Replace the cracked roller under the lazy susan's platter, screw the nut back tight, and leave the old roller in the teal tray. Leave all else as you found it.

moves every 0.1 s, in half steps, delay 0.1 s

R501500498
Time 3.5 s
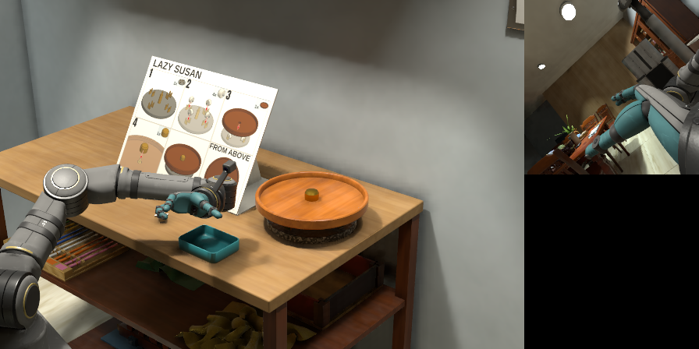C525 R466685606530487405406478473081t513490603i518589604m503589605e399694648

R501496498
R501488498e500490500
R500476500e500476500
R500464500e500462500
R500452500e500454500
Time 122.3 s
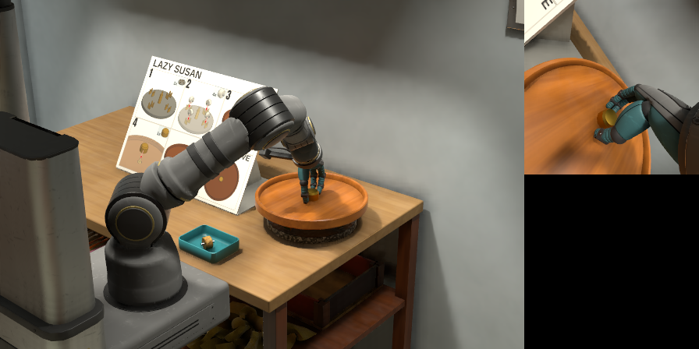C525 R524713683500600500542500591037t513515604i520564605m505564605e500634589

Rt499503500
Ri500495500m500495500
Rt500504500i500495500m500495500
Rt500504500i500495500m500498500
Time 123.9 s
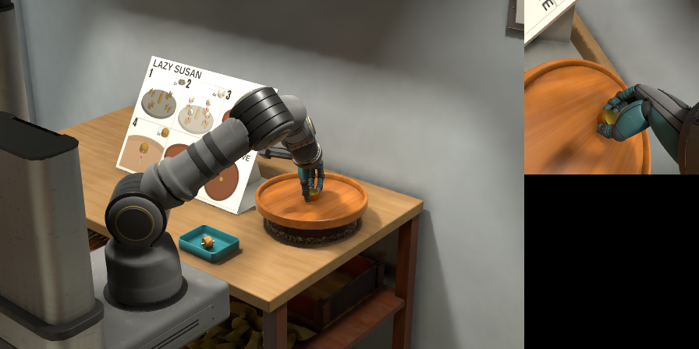C525 R524713684500600500545500590024t513521604i521556605m505558605e499633590

R501500499500552500500t503528489m500484493
R501500499500560500500t503529489i497484495m500483493
R500500497500562500500t503529488
R500500497500558500500
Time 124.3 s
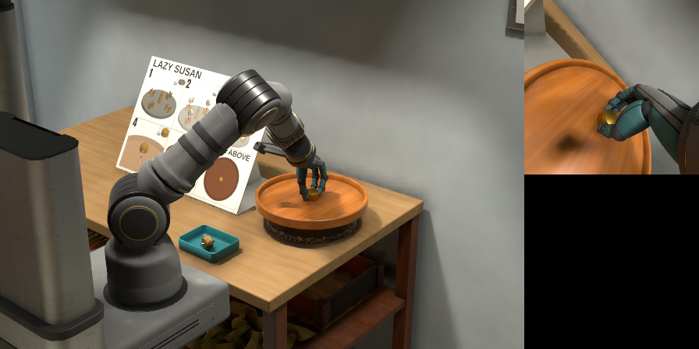C525 R524713684500600500571500571024t513521604i520557605m506558605e492626598

R500500497500540500500
hold
hold
hold
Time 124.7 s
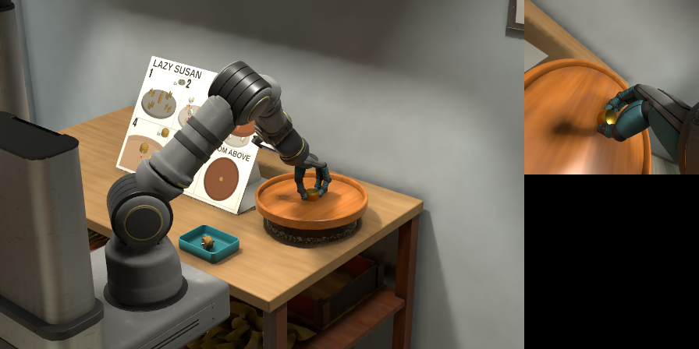C525 R524713684500600501584500554024t513522604i520557605m506558605e490626601

R500500497499502499500
R500500497500512500500
R500500497500522500500
R500500497499530501500
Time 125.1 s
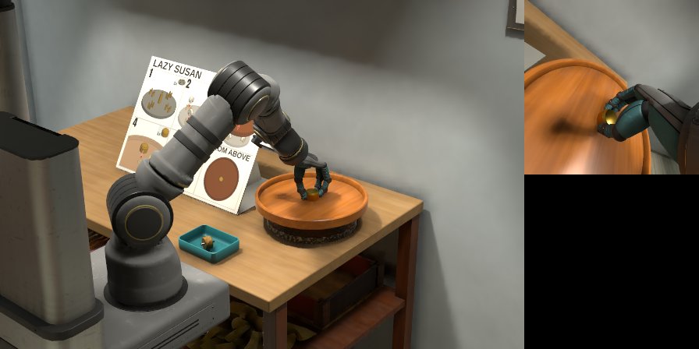C525 R524713684500600500586500551024t513522604i520557605m506558605e490626602

R500500497499532501500
R500500497499532501500
R498500496500532500500
R498500496500532500500
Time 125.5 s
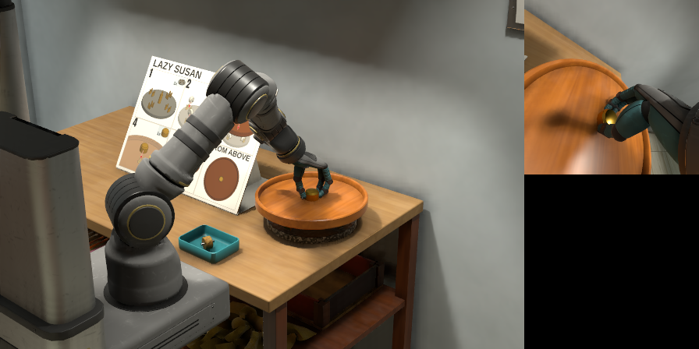C525 R524713684500600500594500534024t513522604i520557605m506558605e489627605

R498500496500530500500
R498500496500522500500
hold
hold
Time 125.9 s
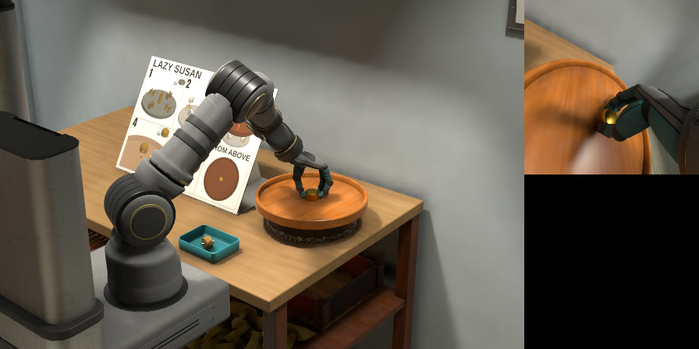C525 R524713684500600501598499518024t513522604i520557606m506558606e488628608

hold
R501498499500500500500
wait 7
Rt503528489i498484495
Rt501514496i499492498m499492497
Rt500499500i500501500m500500501
Rm500501500
Rt500499500i500502500m500502500
